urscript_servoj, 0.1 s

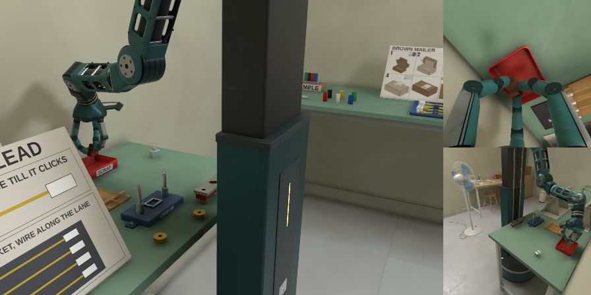R joints 9 16 68 -34 -62 -118, 499 -118 73, 0 0 -100, -50 87 0, 22, tips 0 -23 152, 9 5 147, -21 12 152. Torso joints 828. Base. Camera -434 761 514, 45 -82 -34, -88 -48 1
servoj([0.1503, 0.2829, 1.1951, -0.6017, -1.0808, -2.0650])
rq_move(217)
set_thumb([0.000, -0.023, 0.152])
set_index([0.009, 0.005, 0.147])
set_middle([-0.021, 0.012, 0.152])
set_torso([0.828])
set_base([0.000, 0.000, 0.0000])

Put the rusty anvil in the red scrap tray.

servoj([0.1557, 0.2700, 1.2217, -0.5953, -1.0857, -2.0758])
rq_move(243)
set_thumb([0.000, -0.011, 0.146])
set_index([0.007, 0.002, 0.146])
set_middle([-0.008, -0.002, 0.144])
set_base([0.008, 0.000, 0.0204])
